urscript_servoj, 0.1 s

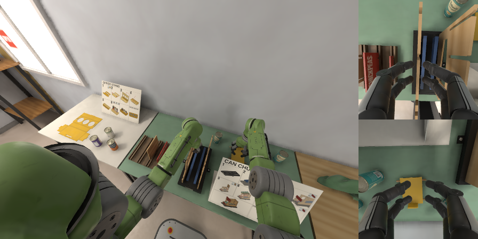R joints -3 30 37 19 147 105 60, 636 -167 128, 0 0 -100, -1 100 0, 29, tips 18 -22 147, 18 23 147, -18 22 147, -18 -22 146. L joints -12 -23 76 54 36 -115 141, 521 113 189, 22 0 -98, 2 -100 1, 17, tips 18 17 146, 18 -16 146, -18 -17 147, -18 17 146. Torso joints 828. Base. Camera 109 30 875, 64 26 -73, 37 -93 0
servoj([-0.0578, 0.5199, 0.6542, 0.3357, 2.5619, 1.8278, 1.0428]) # right
rq_move(196) # right
set_thumb([0.018, -0.022, 0.147]) # right
set_index([0.018, 0.023, 0.147]) # right
set_middle([-0.018, 0.022, 0.147]) # right
set_ring([-0.018, -0.022, 0.146]) # right
servoj([-0.2157, -0.4031, 1.3185, 0.9396, 0.6228, -2.0096, 2.4622]) # left
rq_move(220) # left
set_thumb([0.018, 0.017, 0.146]) # left
set_index([0.018, -0.016, 0.146]) # left
set_middle([-0.018, -0.017, 0.147]) # left
set_ring([-0.018, 0.017, 0.146]) # left
set_torso([0.828])
set_base([0.000, 0.000, 0.0000])

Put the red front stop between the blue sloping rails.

servoj([-0.2015, -0.4117, 1.3989, 0.9207, 0.6778, -2.1077, 2.4996]) # left
rq_move(214) # left
set_thumb([0.018, 0.019, 0.146]) # left
set_index([0.018, -0.018, 0.146]) # left
set_middle([-0.018, -0.018, 0.146]) # left
set_ring([-0.018, 0.019, 0.146]) # left
